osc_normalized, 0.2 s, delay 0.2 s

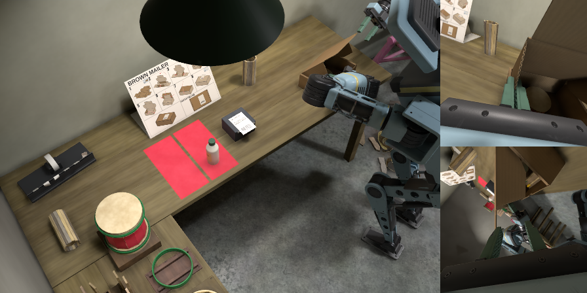R 495 -176 215, 2 91 -41, -61 -31 -73, 44. L 528 52 121, 95 0 -31, 0 -100 1, 2. Base. Camera -76 1363 1531, 40 -44 -81, -76 -65 -3

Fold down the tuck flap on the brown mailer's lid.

[0.027, 0.019, 0.037, 0.173, 0.125, -0.025, 0.20, 0.000, 0.000, 0.000, 0.000, 0.000, 0.000, 0.93, 0.000, 0.000, 0.000]
